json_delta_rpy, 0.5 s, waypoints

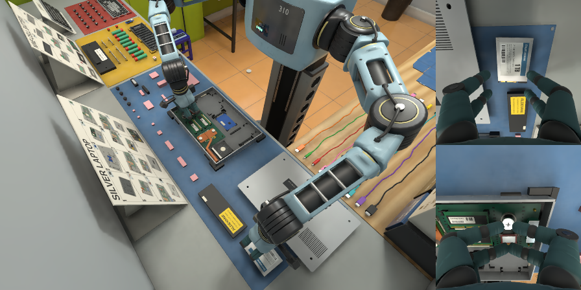R 418 -109 27, -10 1 -100, -3 -100 -1, 9, tips 19 -13 109, 19 13 109, -19 7 108, -19 -6 108. L 539 430 66, -1 -4 -100, 100 -6 -1, 57, tips 18 37 131, 19 -36 131, -19 -37 131, -19 36 131. Base. Camera 703 467 750, -33 -44 -84, -78 62 -2

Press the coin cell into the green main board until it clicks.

{"right": {"position": {"x": -0.2, "y": 0.1, "z": 0.6}, "grip": 0.00, "thumb": {"thumb_x": 0.0, "thumb_y": 1.7, "thumb_z": -1.4}, "index": {"index_x": 0.0, "index_y": -2.6, "index_z": -1.4}, "middle": {"middle_x": 0.0, "middle_y": -1.5, "middle_z": -0.9}, "ring": {"ring_x": 0.0, "ring_y": 1.6, "ring_z": -1.1}}, "left": {"position": {"x": 10.2, "y": 23.6, "z": -8.6}, "rotation": {"roll": 1.2, "pitch": -0.4, "yaw": 0.0}, "grip": 0.50, "thumb": {"thumb_x": 0.0, "thumb_y": -0.4, "thumb_z": -0.1}, "index": {"index_x": 0.0, "index_y": -0.3, "index_z": 0.0}, "middle": {"middle_x": 0.0, "middle_y": 0.6, "middle_z": 0.0}, "ring": {"ring_x": 0.0, "ring_y": 0.4, "ring_z": 0.0}}, "base": {"forward": 0.0, "left": 0.1, "turn_left": 0.0}}
